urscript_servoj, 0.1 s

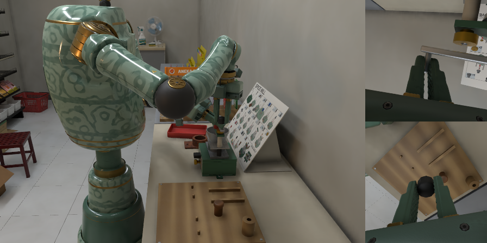R joints 65 45 -60 115 127 -136 -130, 407 -209 1101, 0 0 -100, 89 -45 0, 22. L joints 25 3 -65 109 2 -82 69, 427 -102 1042, 80 -37 -47, 42 91 1, 7. Torso joints 453. Base. Camera 242 -1132 1431, 4 94 -34, 100 -4 0
servoj([1.1287, 0.7786, -1.0410, 2.0039, 2.2149, -2.3699, -2.2623]) # right
rq_move(204) # right
servoj([0.4309, 0.0594, -1.1288, 1.8970, 0.0357, -1.4253, 1.2097]) # left
rq_move(239) # left
set_torso([0.453])
set_base([0.000, 0.000, 0.0000])

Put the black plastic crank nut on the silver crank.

servoj([1.2223, 0.6474, -1.0700, 1.9243, 2.2935, -2.4495, -2.3187]) # right
rq_move(255) # right
servoj([0.4312, 0.0616, -1.1270, 1.9007, 0.0384, -1.4216, 1.2110]) # left
rq_move(255) # left
set_torso([0.452])
